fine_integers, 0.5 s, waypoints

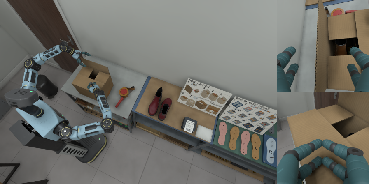R 485 31 263, 20 85 -49, 97 -23 0, 0, tips 19 -8 130, 19 6 129, -19 6 127, -19 -9 128. L 626 194 381, 35 -50 -79, -93 -25 -26, 99, tips 19 57 131, 19 -58 131, -19 -58 131, -19 58 131. Base. Camera 216 -748 1482, 36 27 -89, 60 -80 0
48526,3067,26257,-17898,-14123,-10376,0,1885,-785,12982,1857,640,12858,-1857,597,12652,-1857,-855,12781,62574,19407,38092,21617,-18124,9337,9926,1897,5749,13124,1857,-5797,13096,-1857,-5773,13117,-1857,5807,13135,0,0,0

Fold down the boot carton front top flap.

48636,3101,25979,-17904,-14121,-10341,0,1890,-659,12854,1857,328,12739,-1857,768,12720,-1857,-853,12785,62651,19440,38039,21616,-18117,9326,9946,1897,5765,13120,1857,-5830,13088,-1857,-5809,13109,-1857,5843,13126,-4,-7,-1
